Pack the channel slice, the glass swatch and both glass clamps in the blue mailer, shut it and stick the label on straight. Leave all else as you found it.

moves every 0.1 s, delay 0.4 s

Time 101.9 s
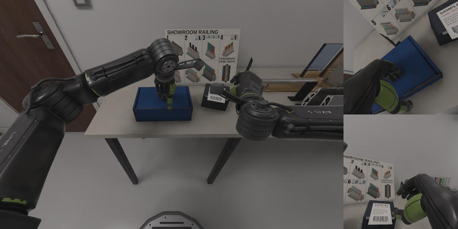C545 R546567351499566575549435557031t514524624i521570625m504570625r488570621l473572609e609547287 L493588355501598481503481402063t515493624i522415625m504414625r488418622l473418609e423554313 E500545

R491504501500499487500
R491504501500499489500
R493504501500499490500 Li500502501
R494502500500500492500
R496501499500500495500
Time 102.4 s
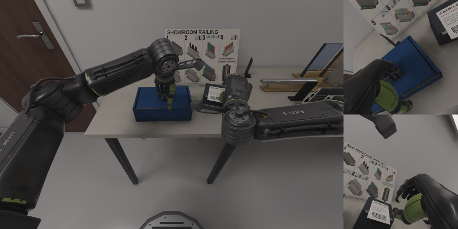C545 R541571352516564576528424558031t514524624i521570625m504570625r488570621l473572609e602545294 L493588354501598481503481402063t515493624i521414625m504414625r488418622l473418609e423554313 E500545

hold
L499503498i500502500
hold
R500500500 L499501498t500494500i500505500m500506501r500506500l500507500
R500510502502500500500 L499492498499502500500t500488500i500511500m500512501r500512500l500513500
